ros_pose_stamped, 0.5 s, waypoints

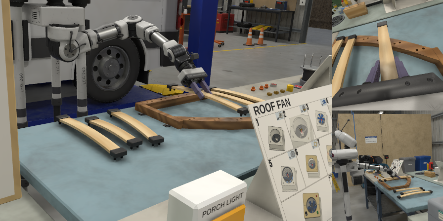R 806 304 92, 80 -1 -60, -1 -100 0, 38. Base. Camera 1738 -782 479, -69 65 -31, 67 74 6
pose: {position: {x: 0.8061, y: 0.3039, z: 0.0917}, orientation: {x: 0.895, y: -0.005, z: 0.446, w: 0.005}}
gripper: {position: 0.0377}
base: {forward: 0.0000, left: 0.0000, turn_left: 0.000}

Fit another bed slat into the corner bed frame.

pose: {position: {x: 0.8076, y: 0.4014, z: 0.0838}, orientation: {x: 0.895, y: -0.005, z: 0.446, w: 0.003}}
gripper: {position: 0.0277}
